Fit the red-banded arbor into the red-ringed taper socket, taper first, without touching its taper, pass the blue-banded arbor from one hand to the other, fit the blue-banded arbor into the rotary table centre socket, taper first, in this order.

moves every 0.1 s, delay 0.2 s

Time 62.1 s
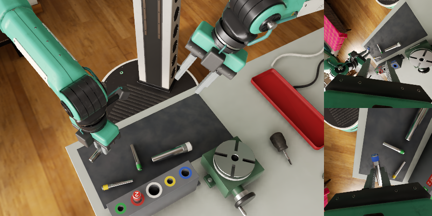C555 R466678344504600502581498441016e406612415 L517633358453588493583542463042e619597414

R521484509508511487500
R522488509508511487500
R522488509508510487500
R521489509508510487500
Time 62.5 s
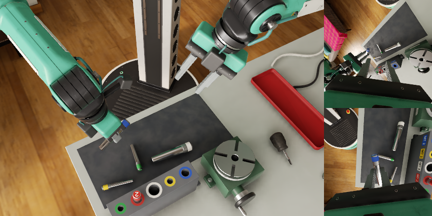C555 R475670347523597512570492429016e405611415 L517633358453588493583542463042e619597414

R521489508508511487500
R521488508508511487500
R521487509508510486500
R521487508508510486500
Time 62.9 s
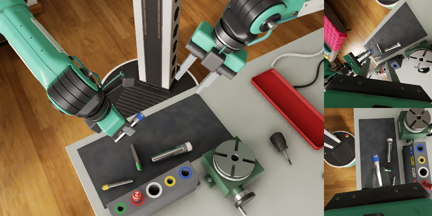C555 R484665350542589518557489418016e405615415 L517633358453588493583542463042e619597414

R521487508508510487500
R521487508508511487500
R520487508508511487500
R520487507508510487500
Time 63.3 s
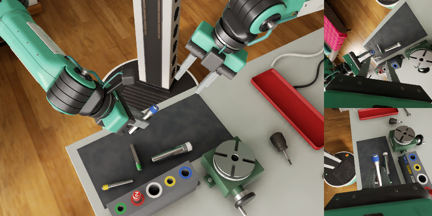C555 R493661353561577520542490410016e403620416 L517633358453588493583542463042e619597414

R520486507508510486500
R520487507507510487500
R518488507507510488500 L499500501
R514489505506508490500e498510503 L496504501
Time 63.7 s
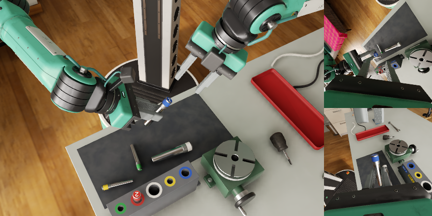C555 R503655355578560517524496403016e400629418 L517633358453588493583542463042e619597414

R509492504504505493500 L494509501
R504495503501502496500 L493511501
L493510501
L495505501
